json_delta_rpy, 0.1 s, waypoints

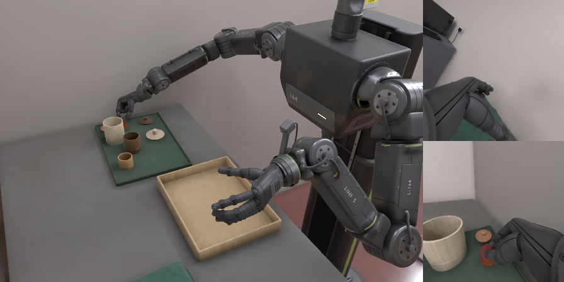R 502 -542 42, 47 36 -81, 66 -75 4, 1, tips 16 29 105, 14 50 106, 6 37 54, -8 36 48, -18 35 44. L 511 199 298, 80 -57 -19, -58 -82 5, 81, tips 13 10 103, 18 -89 104, 3 -89 105, -11 -90 102, -24 -88 86. Base. Camera 771 633 758, -40 -72 -57, -88 48 1

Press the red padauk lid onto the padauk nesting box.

{"right": {"position": {"x": 0.8, "y": -0.3, "z": 13.2}, "rotation": {"roll": 0.0, "pitch": 0.5, "yaw": 0.4}, "grip": 0.00, "thumb": {"thumb_x": -2.1, "thumb_y": 10.9, "thumb_z": -3.8}, "index": {"index_x": 1.5, "index_y": -11.8, "index_z": -3.9}, "middle": {"middle_x": 0.0, "middle_y": 0.7, "middle_z": -0.9}, "ring": {"ring_x": -0.8, "ring_y": 0.3, "ring_z": -1.0}, "little": {"little_x": 0.1, "little_y": 0.6, "little_z": -1.2}}, "left": {"position": {"x": 0.7, "y": -0.6, "z": 0.7}}, "base": {"forward": 0.1, "left": 0.6, "turn_left": 0.0}}
